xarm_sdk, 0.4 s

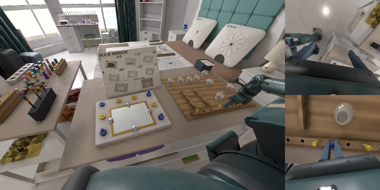R 281 -707 838, 25 1 -97, 6 -100 0, 13. L 311 322 1086, 1 0 -100, 100 7 1, 110. Base. Head -26 42. Camera 104 -37 1330, 67 -33 -67, -44 -90 0
right.set_servo_cartesian([280.9, -707.5, 838.5, 179.8, -14.4, 3.7])
right.set_gripper_position(102)
left.set_servo_cartesian([311.2, 321.6, 1085.9, 179.7, 0.2, 94.1])
left.set_gripper_position(850)
base.move(0.0, 0.0, 0.0)
head.move(-26.1, 42.0)

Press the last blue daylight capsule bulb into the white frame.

right.set_servo_cartesian([298.2, -672.4, 897.5, 179.8, -14.5, 3.7])
right.set_gripper_position(1)
left.set_servo_cartesian([311.3, 321.8, 1085.6, 179.6, 0.3, 94.1])
base.move(0.1, 0.1, 0.0)
